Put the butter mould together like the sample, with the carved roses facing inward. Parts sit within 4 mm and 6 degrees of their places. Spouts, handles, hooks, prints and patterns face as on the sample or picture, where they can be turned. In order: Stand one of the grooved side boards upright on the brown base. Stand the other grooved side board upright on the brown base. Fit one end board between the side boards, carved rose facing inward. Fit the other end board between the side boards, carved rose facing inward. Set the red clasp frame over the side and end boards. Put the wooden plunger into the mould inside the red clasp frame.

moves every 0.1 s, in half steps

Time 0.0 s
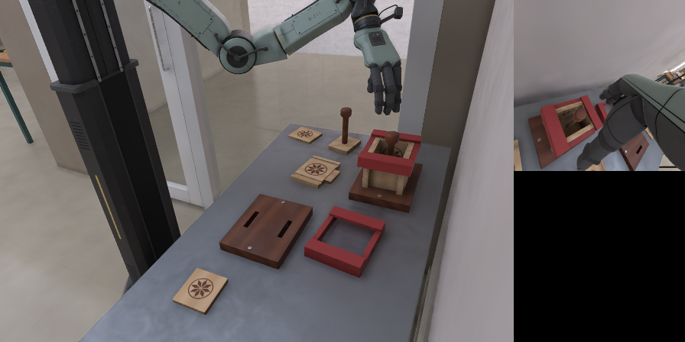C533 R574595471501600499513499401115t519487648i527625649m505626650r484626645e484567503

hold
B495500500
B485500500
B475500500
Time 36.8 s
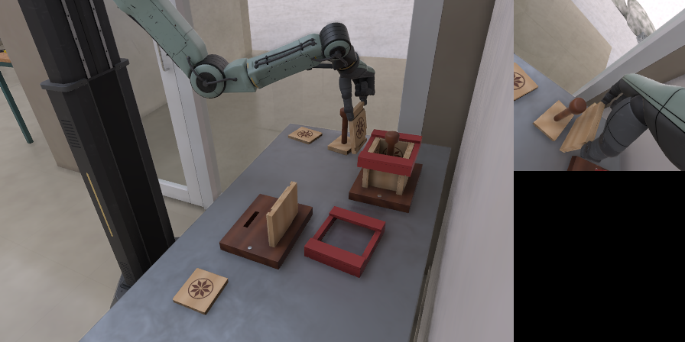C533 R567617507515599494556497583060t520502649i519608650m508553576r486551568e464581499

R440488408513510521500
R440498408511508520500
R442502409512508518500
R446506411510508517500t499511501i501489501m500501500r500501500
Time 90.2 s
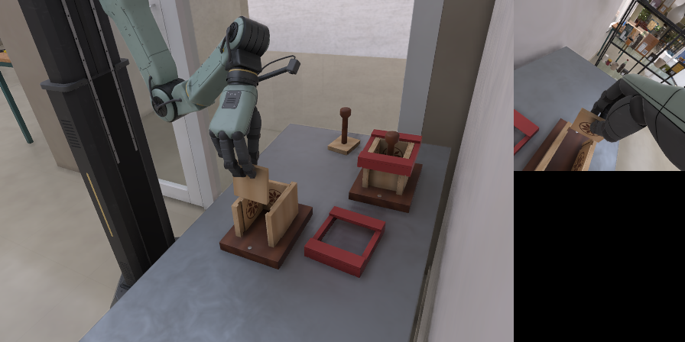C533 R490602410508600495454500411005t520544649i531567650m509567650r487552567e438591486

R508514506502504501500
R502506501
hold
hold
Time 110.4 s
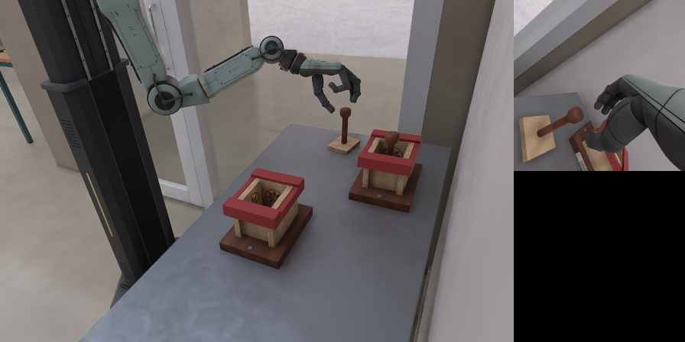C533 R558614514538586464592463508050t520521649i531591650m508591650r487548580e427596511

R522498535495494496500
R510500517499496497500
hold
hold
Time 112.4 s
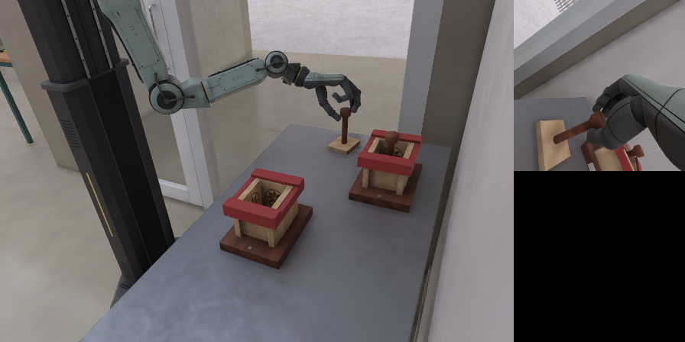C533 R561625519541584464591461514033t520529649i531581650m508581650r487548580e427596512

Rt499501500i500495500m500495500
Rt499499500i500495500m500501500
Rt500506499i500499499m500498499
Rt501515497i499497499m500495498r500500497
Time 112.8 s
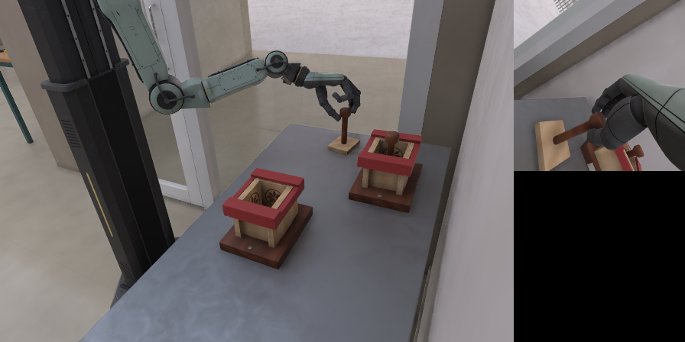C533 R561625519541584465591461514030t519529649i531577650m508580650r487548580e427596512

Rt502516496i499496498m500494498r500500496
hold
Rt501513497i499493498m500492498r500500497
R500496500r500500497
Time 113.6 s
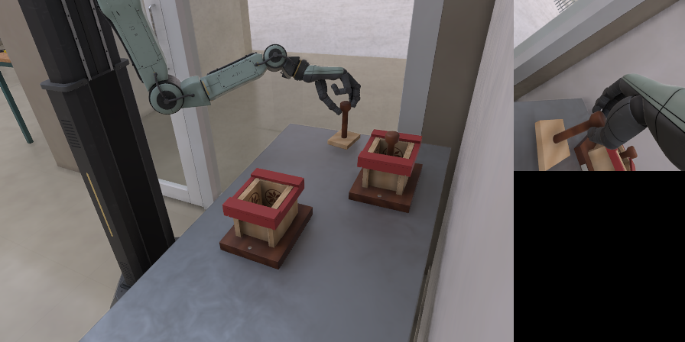C533 R560618516542584464591461515028t520532649i530578650m508579650r487549571e426596511

R454452433500496500500t501517496i499492498m499492497r500501497
R444460421500496500500t501518495i499491498m499491496
R443466418498494499500t502519495r500501498
R444466416497494501500r499502499
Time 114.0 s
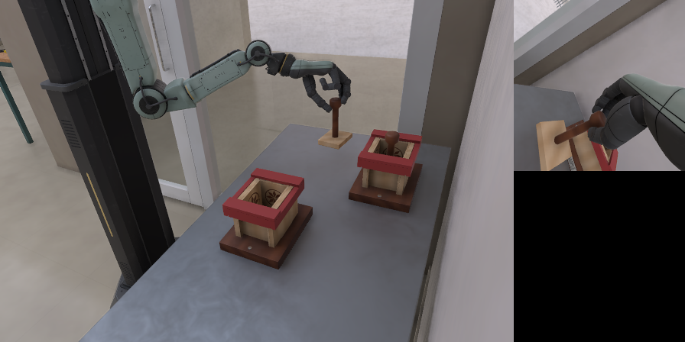C533 R549609500544583466590461519027t520532648i531577650m508578649r487550568e415598508

R444466416499496502500
R444468416500496500500
R445468414500496500500
R445468414499496502500
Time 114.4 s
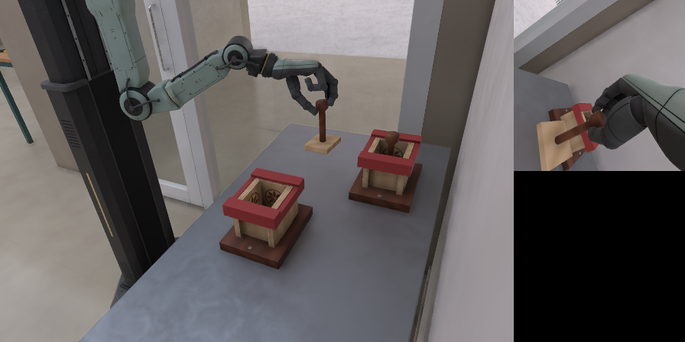C533 R536601482545583468589461523027t520532648i531577650m508578649r486552568e407598508

R446468417499496502500
R447470420499496502500
R447472420499496502500
R446472417499496502500
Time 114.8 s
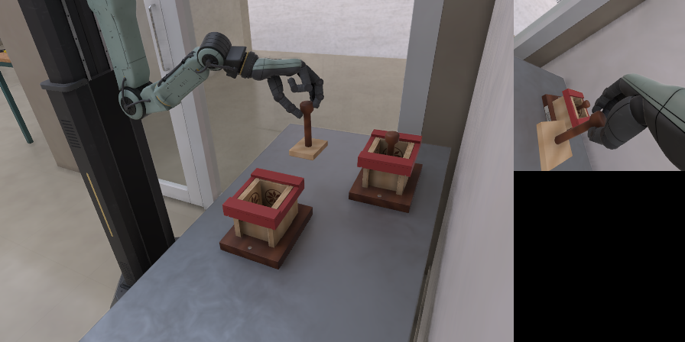C533 R524594464546583470588461527027t520532648i531577650m508578649r486552568e407598509

R446474415500496500500
R446478415500496500500
R445482414501496503500
R443482412500496504500
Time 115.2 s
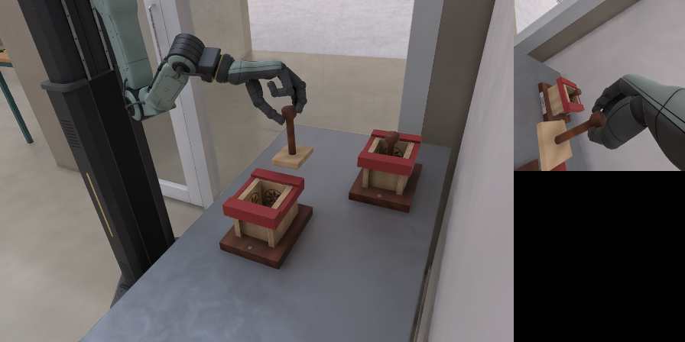C533 R512589446548583472586460530027t520532648i531577650m508578649r486552568e412598504

R442486409500496504500
R442490409501496503500
R447498418501496503500
R457508430
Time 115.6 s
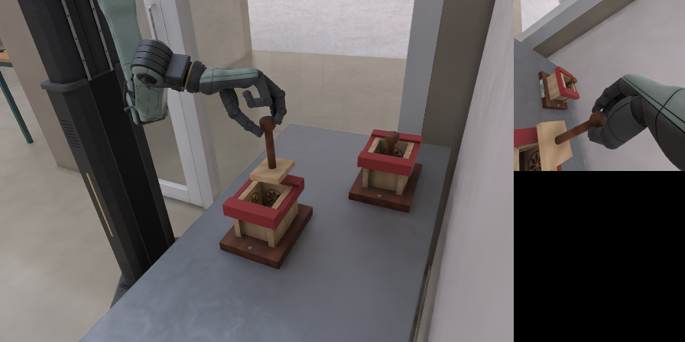C533 R499587427549583474585460534027t520532648i531577650m508578649r486552568e416596493

R474520457501498503500
R491530485499500502500
R498524499
hold
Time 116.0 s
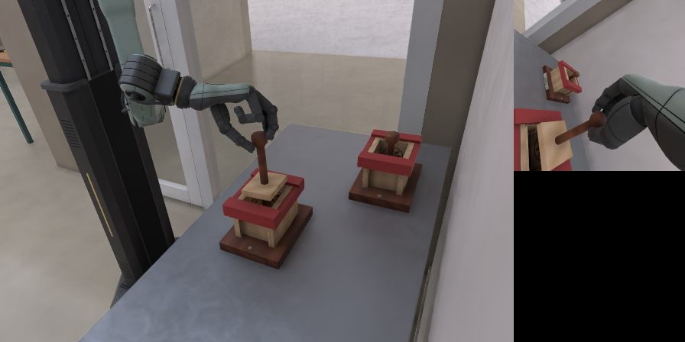C533 R496592422549583474585461534027t520532648i531577650m508578649r486552568e416596491

R500500500
hold
hold
R500502500504500502500
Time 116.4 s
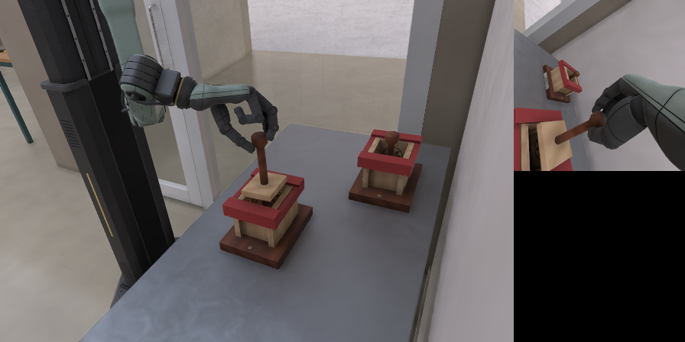C533 R496592422548584474586461534027t520532648i531577650m508578649r486552568e416596491

R501504498506500502500
R501506498506502502500
R501510498506502502500
R500516500
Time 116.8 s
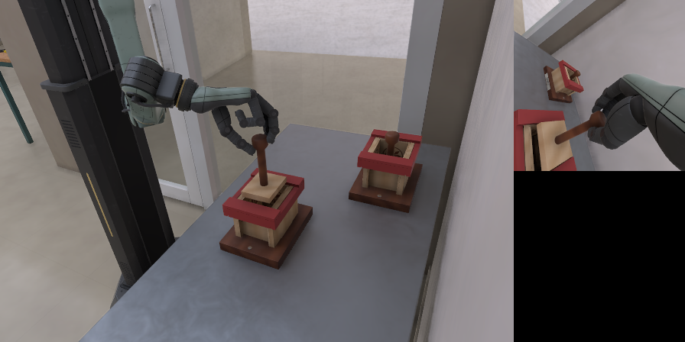C533 R496594422546586477587461532027t520532648i531577650m508578649r486552568e416596490

R500518500
R500518500
R500518500
R500512500
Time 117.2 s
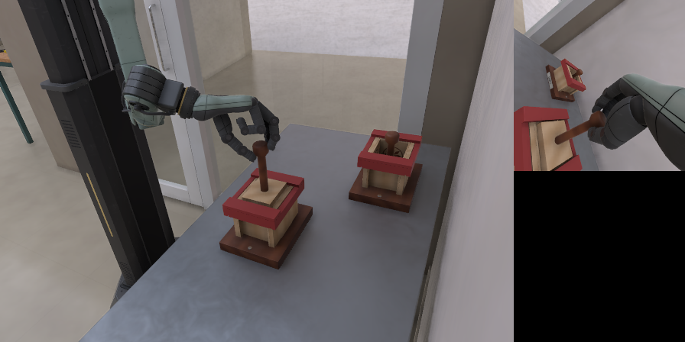C533 R496598421546586477587461532027t520532648i531577650m508578649r486552568e416596492

hold
hold
R499516502
R499534502
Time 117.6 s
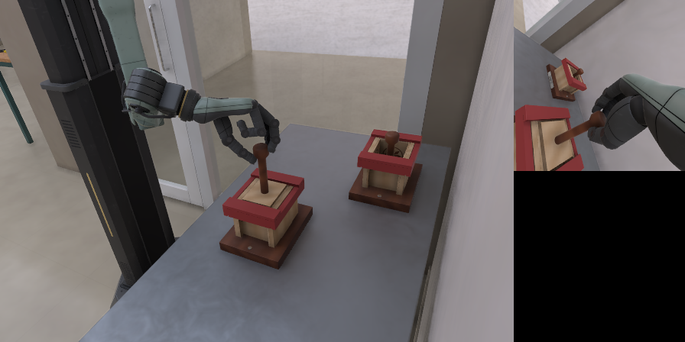C533 R496600422546586477587461532027t520532648i531577650m508578649r486552568e415596493

R499546502
R497552501
R498552499
R499548502
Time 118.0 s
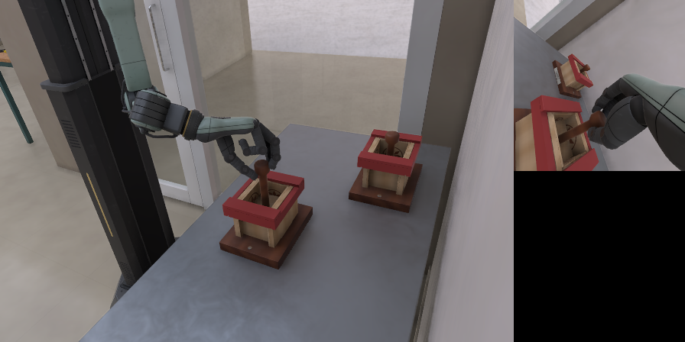C533 R496611422547586477587461532027t520532648i531577650m508578649r486552568e414597496

R499538502
R500528500
R500522500
R499520502
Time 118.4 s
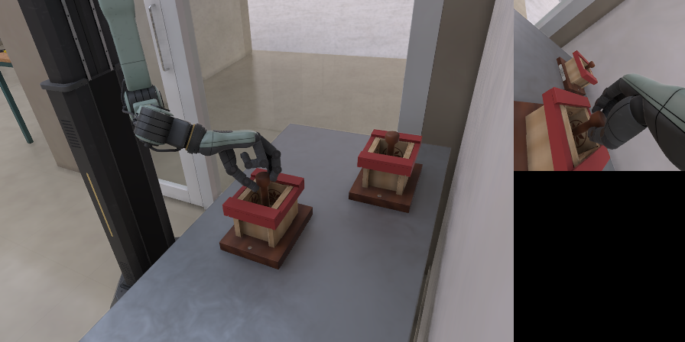C533 R496618422546586478587461532027t520532648i531577650m508578649r486552568e413597498

R500512500
R500504500
Ri498490497m500492497
hold
Rt501514497i499493498m500494498
R500504500t500505499i500498499m500498499
Rt500499500i501500500m500501500
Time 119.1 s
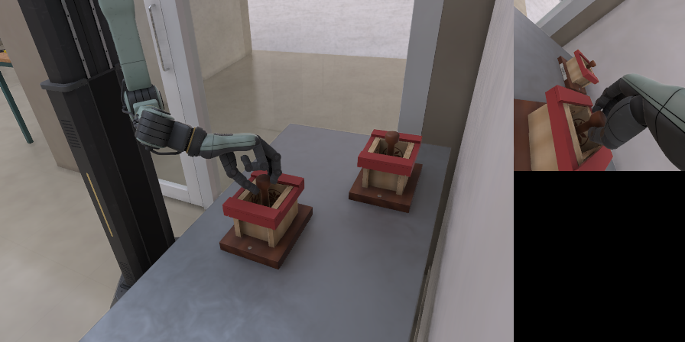C533 R496619422547586477587461532027t520532648i531578650m508579649r486552568e413597499

R500504500i500501500
R500504500t500499500
Rt500499500i500501500m500501500
Rt500497500i500503500m500503500
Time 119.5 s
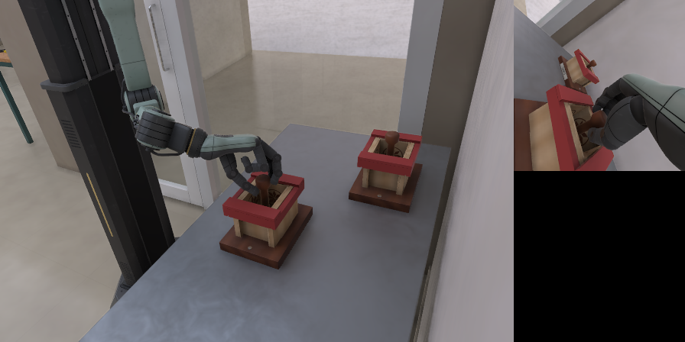C533 R496620422546586477587461532030t520531648i531580650m508580650r486552568e413597499

Rt500493500i500508500m500507500r500498503
Rt500492500i500509500m500508500r501497507
Rt500495500i500507500m500506500r501497508
Rr500499507
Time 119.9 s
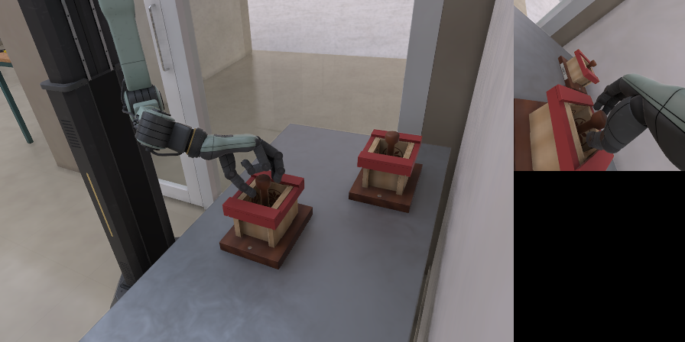C533 R496620422546586477587461532046t519523648i531589650m508588650r487549574e413597499

R500496500r500500505
R500482500r500500503
R499464502
R495438502r500500501
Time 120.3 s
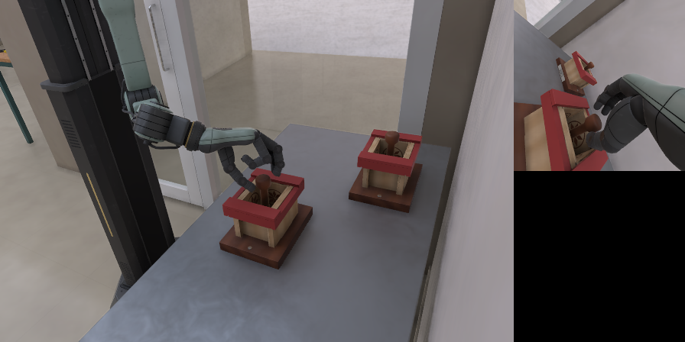C533 R495614422546586477587461532048t519523648i531590650m508589650r487549579e413597498

R490420504
R482416508
R476422512
R478442511
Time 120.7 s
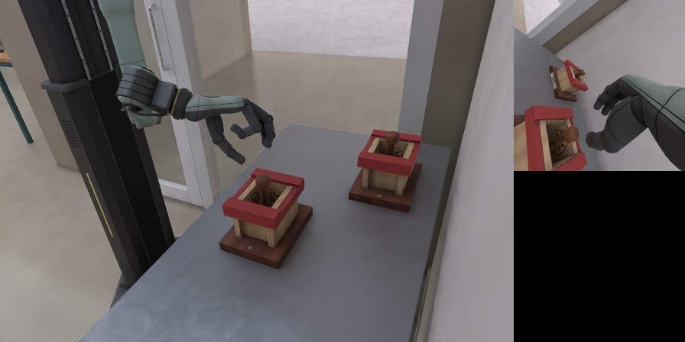C533 R492598424546586477587462532048t519523648i531590650m508589650r486549580e414597495

R486462507
R494480504
hold
hold
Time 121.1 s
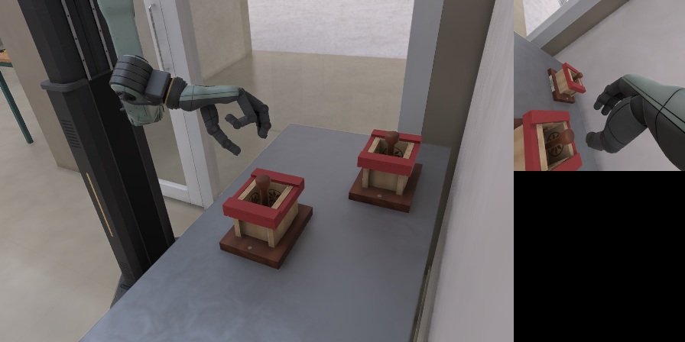C533 R490593425546586477587461532048t519523648i531590650m508589650r486549580e414597494

hold
hold
hold
hold
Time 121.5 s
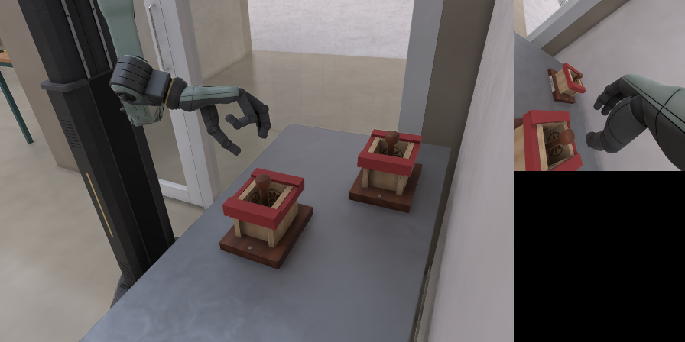C533 R490593425546586477587461532048t519523648i531590650m508589650r486549580e414597494

hold
hold
hold
hold
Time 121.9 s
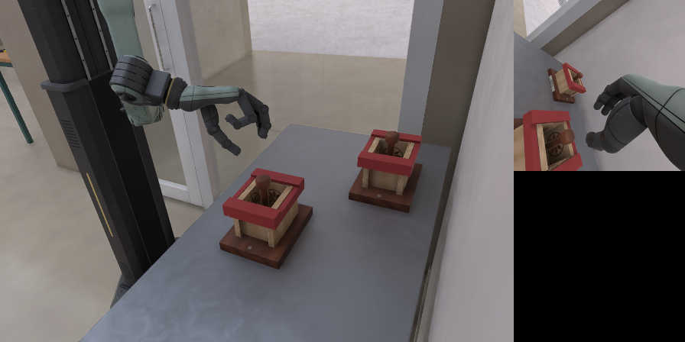C533 R490593425546586477587461532048t519523648i531590650m508589650r486549580e414597494

done
